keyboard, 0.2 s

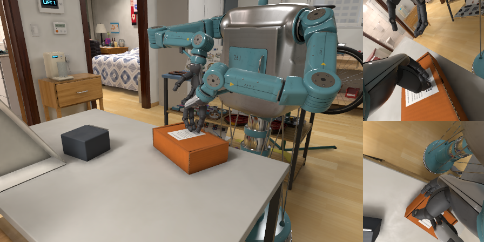R -2 243 983, -67 58 -47, 50 81 29, 52, tips 15 13 125, 21 81 125, 4 81 125. L 53 329 844, 3 100 -3, 68 -4 -73, 10, tips 15 -34 124, 21 -59 125, 4 -59 125. Base. Camera 415, 0 34 94, 100 -1 0

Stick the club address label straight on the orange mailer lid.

R> a2 w3 z5 L> r18 s2 z6 thumb 0 4 1 index 0 -5 1 middle 0 -4 1
